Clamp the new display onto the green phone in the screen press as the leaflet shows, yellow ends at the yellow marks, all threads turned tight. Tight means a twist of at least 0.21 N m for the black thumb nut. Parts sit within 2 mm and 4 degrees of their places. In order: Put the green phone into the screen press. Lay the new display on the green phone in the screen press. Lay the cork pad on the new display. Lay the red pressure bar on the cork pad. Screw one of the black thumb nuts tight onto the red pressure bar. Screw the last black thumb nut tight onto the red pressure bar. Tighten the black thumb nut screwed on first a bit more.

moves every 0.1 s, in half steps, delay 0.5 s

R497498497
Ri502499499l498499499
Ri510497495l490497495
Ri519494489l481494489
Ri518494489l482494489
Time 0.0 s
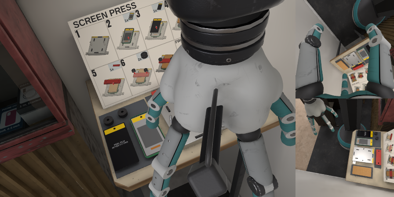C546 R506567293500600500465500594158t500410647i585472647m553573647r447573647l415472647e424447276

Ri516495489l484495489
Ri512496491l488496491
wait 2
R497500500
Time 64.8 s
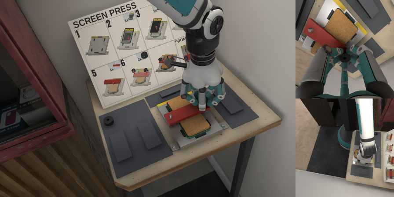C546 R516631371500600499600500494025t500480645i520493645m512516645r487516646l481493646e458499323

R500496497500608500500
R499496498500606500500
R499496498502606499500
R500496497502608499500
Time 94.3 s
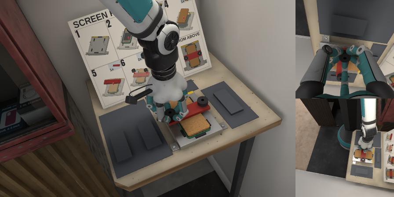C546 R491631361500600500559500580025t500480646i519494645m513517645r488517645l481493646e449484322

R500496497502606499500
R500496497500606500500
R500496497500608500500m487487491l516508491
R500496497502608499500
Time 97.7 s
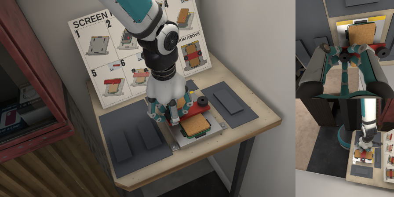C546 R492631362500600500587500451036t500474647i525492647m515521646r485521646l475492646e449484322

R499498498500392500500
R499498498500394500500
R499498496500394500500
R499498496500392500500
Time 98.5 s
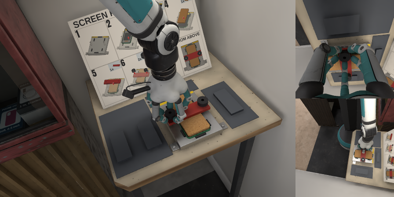C546 R492631362500600500547500588036t500474647i525492647m515521646r485521646l475492646e449484322

R500498497500392500500
R499498498502392499500
R497498497502394499500
R497498497500394500500
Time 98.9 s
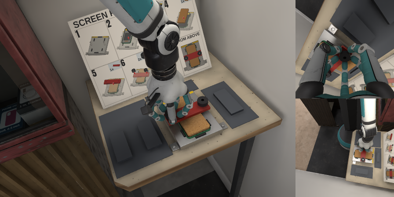C546 R492631362500600500470500595036t500474647i525492647m515521646r485521646l475492646e449484322

R499496498499392498500
R499498498500392500500t500503500i497501500m498498500r501498500l503501500
R499498498500394500500t500505500i495502500m497496500r502497500l504501500
R499498496500414500500t500505500l504501500
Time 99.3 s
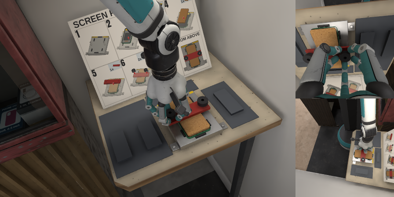C546 R492631362500600500411500546036t500474647i525492647m515521646r485521646l475492646e449484322

R499498496502454499500t500505500i495501500m497496500r502497500l505501500
Rt500501500i500500499r502497500l504501500
R499498498t500502499i496501498m498497499r502498499l503501499
Rt500507496i489503494m494491494r506492495l510504494
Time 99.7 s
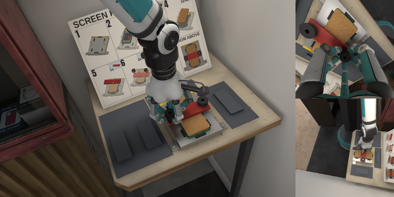C546 R492631362500600500405500469032t500476647i523493647m514520646r485520646l477493647e449484322

R499498498500520500500t500509495i487504494m494490493r507491494l511504493
R499498498500560500500
R499496498500594500500t500509496i486505493m492489493r508490494l513504493
R499496498500606500500t500510495i485506492m490488492r508488493l514504492
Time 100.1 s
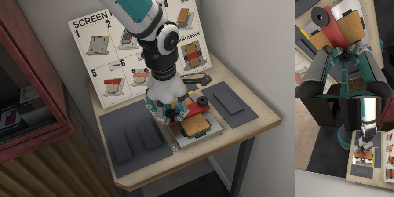C546 R492631362500600500413500450028t500479647i521494647m512518647r486518647l480493647e449484322

R499496498500608500500t500512494i482507490m489486491r509486491l517504491
R499496498502608499500t500513493i481508489m488485489r510485490l518504490
R499496498502608499500m488485490
R499496498500606500500i482508490
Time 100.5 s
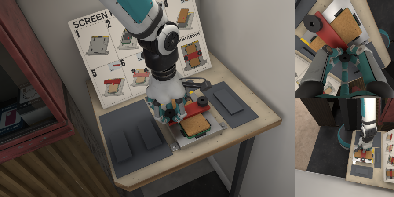C546 R492631362500600500401500487026t500480646i520493646m513517646r488518646l480494646e449484322

R499496498501606502500
R499496498502608499500
R499496498502608499500
R500496500500608500500
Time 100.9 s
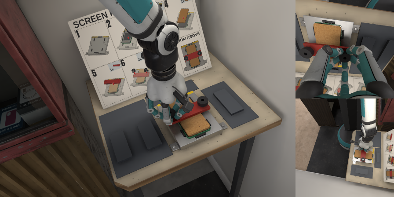C546 R492631361501600500421501562025t500480646i520493646m512516646r487517645l480494646e449484322

R502496499501608502500
R502496499502608499500
R500496497502608499500
R502496499502606499500
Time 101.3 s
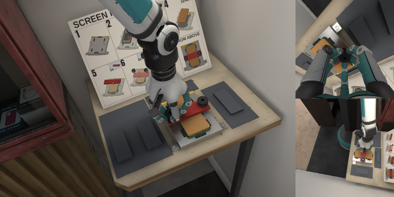C546 R491631361500600500489500599025t500480646i519494646m512516646r487517645l480494646e449484322

R502496499500606500500
R500496497500608500500i483509490r512487491l518504490
R500496497502608499500
R500496497502608499500
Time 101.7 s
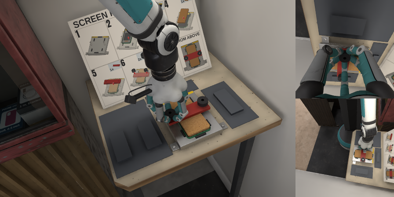C546 R491631362500600500563500578025t500480646i519494646m512516646r487517645l480494646e449484322

R500496497500608500500
R500496497500608500500
R500496497500606500500
R500496497500606500500
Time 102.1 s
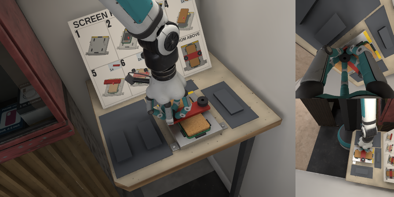C546 R491631362500600500600500510025t500480646i520494646m512516646r487517645l480494646e449484322

R500496497500608500500
R500496497500608500500
R499496496500608500500
R499496496500608500500
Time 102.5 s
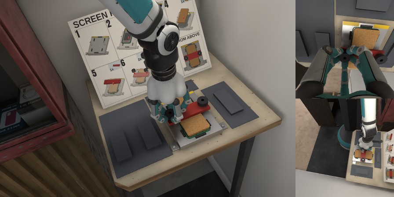C546 R491631362500600500577500436025t500480646i520494646m512516646r487517646l480494646e449484322

R499496496499606498500
R499496496499600498500t500510495i487507493m492488493r509490493l514503493
R497496497500564500500t500503499i495502498m497496498r503496498l505501498
Rt500499500i501500500m500501500r500501500l499500500
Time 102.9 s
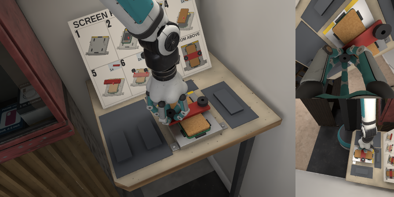C546 R492631362500600500498500400025t500480646i520494646m512517646r487517646l480494646e449484322

hold
R499496498500500500500t500499499m500501499r500501499
Ri501500499m500501499l500500499
Rt500497500i503500500m502502500r498502500l498499500
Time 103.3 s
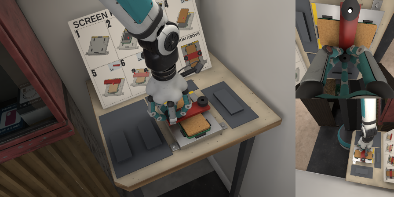C546 R492631362500600500445500417026t500480646i520494646m512517646r487517646l480493646e449484322

Ri503499499m502502500r498502500l497499499
Rt500498500l498499500
Rt500498500i501499500
R499498496500492500500i501499501r500500501l499499501
R499498496500456500500m501501501
R499498498500416500500r500500501
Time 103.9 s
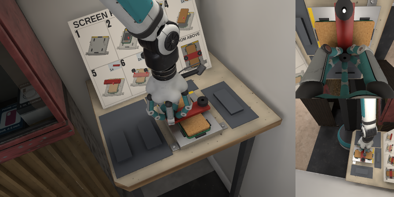C546 R492631362500600500444500417032t500477646i523493646m514519646r485520646l477493646e449484322

R499498498502398499500
R499498498500394500500
R499498496500392500500
R497498497500392500500
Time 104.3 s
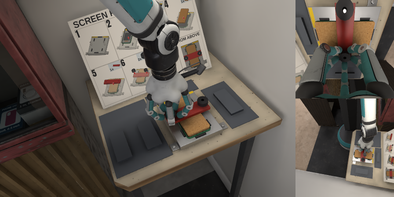C546 R492631361500600500449500414035t500474646i525492646m515521646r484521646l476492646e449484322

R499498498500394500500
R499498498500394500500
R500498497500392500500
R499498496500392500500
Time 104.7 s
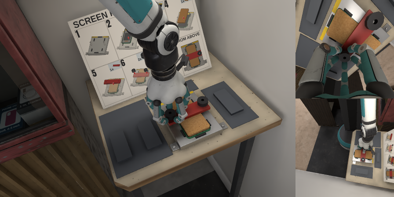C546 R492631362500600500521500402036t500474646i525492647m515521647r484521647l475492647e449484322

R499498498500394500500
R499498498500394500500
R499498498500392500500
R499498496500392500500
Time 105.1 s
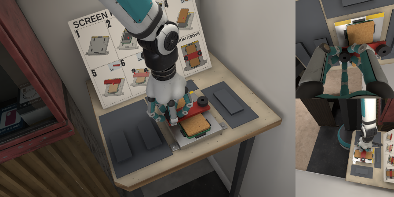C546 R492631362500600500584500446036t500474646i525492647m515521647r484521647l475492647e449484322

R499498496500394500500
R499498498500394500500
R499498498500392500500
R499498498500392500500
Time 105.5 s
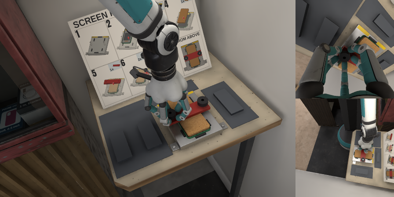C546 R492631362500600500597500522036t500474646i525492647m515521647r484521647l475492647e449484322

R497498497500394500500
R497498497499394498500
R500496497499392498500
R500496497500392500500
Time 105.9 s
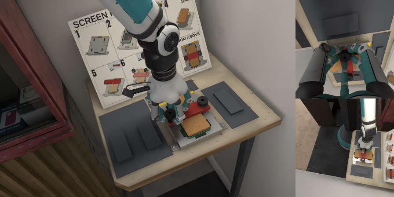C546 R492631362500600500552500585036t500474646i525492647m515521647r484521647l475492647e449484322

R499498498500392500500
R499498498500394500500
R499498498500394500500
R499498496500392500500
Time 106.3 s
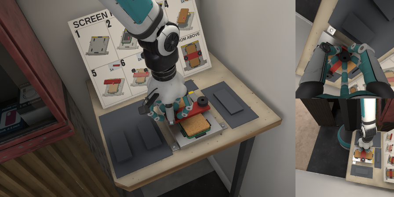C546 R492631362500600500476500597036t500474646i525492647m515521647r484521647l475492647e449484322

R497498497500392500500m499499500r501499500l500501500
R499498498500394500500t500503501i496502500m497496500r503497500l504502500
R499498498500394500500t500504501i495502500m497495500r504496500l505502500
R500498497500420500500t500505500i495502500m497495500r504496500
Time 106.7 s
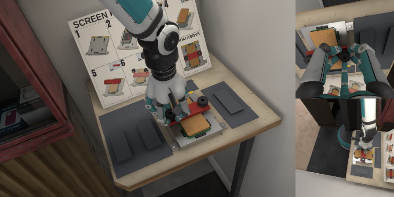C546 R492631362500600500414500551036t500474646i525492647m515521647r484521647l475492647e449484322

R500498497502462499500t500501499i498500499m499498499r501498499l501500499
Rt500506497i492502496m495492495r505493496l508502496
Rt500511494i486504492m491486490r509487491l514505492
Rt500513493i483506490m489483489r512484489l518506490
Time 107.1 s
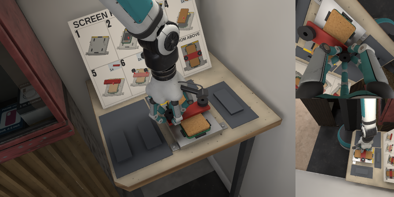C546 R492631362500600500403500475033t500475647i524492647m514519647r485520647l477493647e449484322

R499496498500528500500
R499496498500570500500r511485490l516506491
R499496498500598500500
R500496497500606500500r510485490
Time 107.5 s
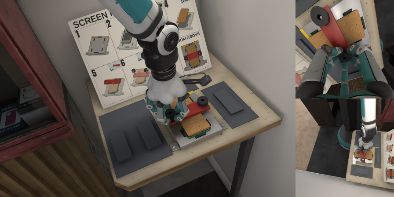C546 R492631362500600500413500450027t500478646i520493646m512518647r487517647l480493646e449484322

R500496497500608500500
R499496498502608499500
R499496498502608499500
R499496498500608500500
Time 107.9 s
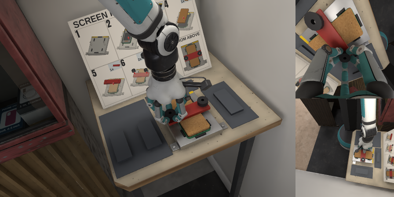C546 R492631362500600500402500481026t500479646i519494645m512517646r488517646l481494645e449484322

R499496498500608500500
R499496498500606500500i485507491m490483489r509484490
R500496497502606499500
R500496497502608499500
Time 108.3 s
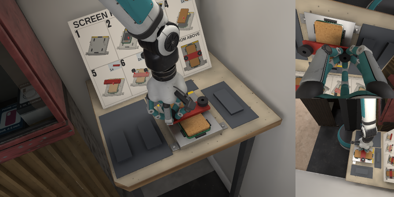C546 R492631362500600500418500557026t500479646i519493645m512517646r489517646l481494645e449484322

R499496498500608500500
R499496498501608502500
R500496497503608500500
R500496497502608499500
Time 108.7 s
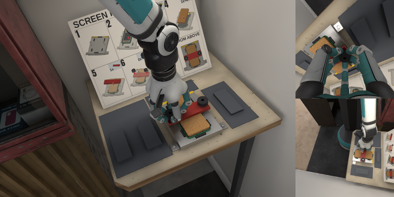C546 R492632362500600500482500598026t500479646i519493645m512517646r488517646l481494645e449485322

R499496498500606500500
R499496498500606500500
R500496497500608500500
R499496498500608500500
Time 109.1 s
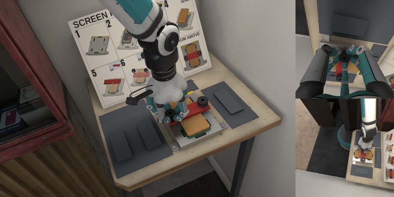C546 R492632362500600500558500581025t500479646i519493645m512517646r488517646l481494645e449485322

R499496498502608499500i485508491r508484490
R500496497502608499500
R500496497500606500500
R500496497500606500500
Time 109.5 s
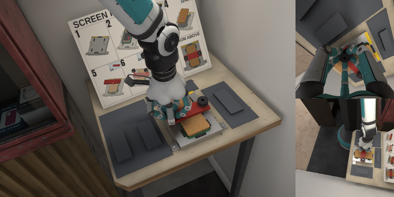C546 R492632362500600500599500516025t500479646i519493645m512517646r488517646l481494645e449485322

R499496498500608500500
R499496498502608499500
R500496497500608500500
R500496497500608500500
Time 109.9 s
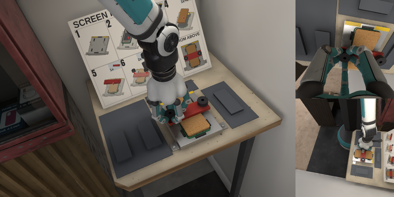C546 R492632362500600500580500440025t500479646i519493645m512517646r488517646l481494645e449485322

R500496497500606500500
R499494498500594500500t500508496i490505495m494489494r506489494l511504494
R499494498500554500500t500502499i498501499m498497499r501497499l503501499
R500494497500518500500t500499500i501500500m500501500r499500500l499500500
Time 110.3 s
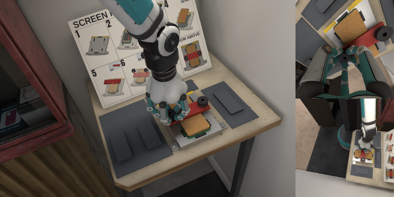C546 R492632362500600500514500401025t500479646i519494645m512517646r488517646l481494645e449485322

hold
Rt500499499m500500499r500500499l500500499
R499498498i501500499m501500499r500500499l500500499
Rt500498500i502499500m502501499r499501499l499499499
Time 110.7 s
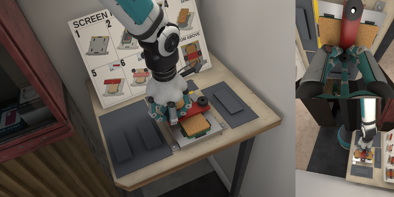C546 R492632362500600500446500416026t500479646i519494646m512517646r488517646l481494646e449485322

hold
R497498497500488500500l499499500
R497498497500450500500
R497498497502414499500i501500500m501501500r499501500l499500500
R500498497502398499500i502500501m501501501r499501501l498500501
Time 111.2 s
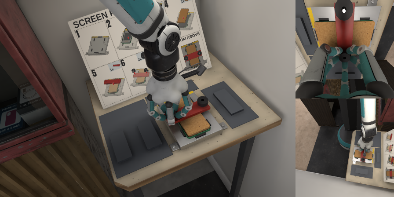C546 R492631362500600500444500417031t500476645i521493645m513519646r486519646l478493645e449485322

R499498496500396500500t500499501m501501501
R497498497500396500500
R499498498500396500500i501499500r500501500l499499500
R499498498500396500500t500499500i501499500l499499500
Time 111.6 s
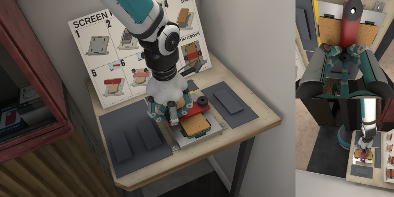C546 R492631362500600500474500403033t500475646i522492646m514520646r485520646l478492645e449484322

R499498498500396500500
R499498496500396500500i501500500
R499498496500396500500
R499498498500396500500
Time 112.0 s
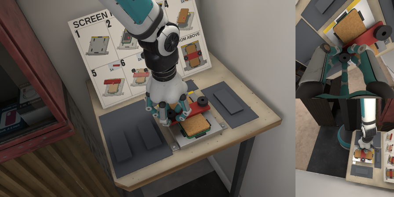C546 R492631362500600500549500413036t500474647i524492646m515521646r485521647l476492646e449484322

R499496498500396500500
R499496498500396500500
R500498497500398500500
R500498497500398500500
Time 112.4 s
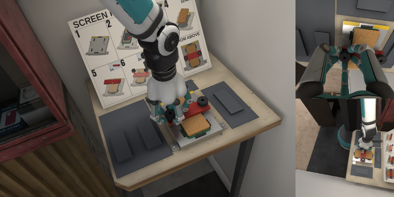C546 R492631361500600500596500472037t500473647i525492646m515521646r485522646l475491646e449485322

R499498498500396500500
R497498497500396500500
R497498497500396500500
R499498498500396500500
